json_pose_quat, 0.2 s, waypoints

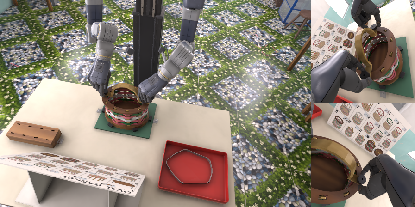R 413 -89 149, -1 0 -100, 99 -10 -1, 14, tips 9 27 123, 16 67 125, 7 44 63, -10 41 58, -22 41 52. L 419 94 149, 1 0 -100, -53 85 -1, 9, tips 21 -31 124, 15 -65 126, 6 -45 63, -10 -42 56, -22 -42 51. Base. Camera 977 170 813, -63 -5 -77, -16 98 7
{"right": {"position": [0.413, -0.089, 0.149], "rotation": [0.003, -0.743, -0.670, 0.003], "gripper": 0.014, "thumb": [0.009, 0.027, 0.123], "index": [0.016, 0.067, 0.125], "middle": [0.007, 0.044, 0.063], "ring": [-0.010, 0.041, 0.058], "little": [-0.022, 0.041, 0.052]}, "left": {"position": [0.419, 0.094, 0.149], "rotation": [0.004, -0.278, 0.961, -0.001], "gripper": 0.009, "thumb": [0.021, -0.031, 0.124], "index": [0.015, -0.065, 0.126], "middle": [0.006, -0.045, 0.063], "ring": [-0.010, -0.042, 0.056], "little": [-0.022, -0.042, 0.051]}, "base": [0.000, 0.000, 0.000]}

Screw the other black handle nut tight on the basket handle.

{"right": {"position": [0.413, -0.090, 0.149], "rotation": [0.000, -0.655, -0.755, 0.000], "gripper": 0.009, "thumb": [0.015, 0.031, 0.124], "index": [0.015, 0.064, 0.125], "middle": [0.007, 0.044, 0.075], "ring": [-0.010, 0.041, 0.066], "little": [-0.021, 0.040, 0.060]}, "left": {"position": [0.417, 0.092, 0.149], "rotation": [0.000, -0.273, 0.962, -0.002], "gripper": 0.000, "thumb": [0.013, -0.047, 0.119], "index": [0.018, -0.047, 0.120], "ring": [-0.010, -0.043, 0.055], "little": [-0.021, -0.041, 0.051]}}
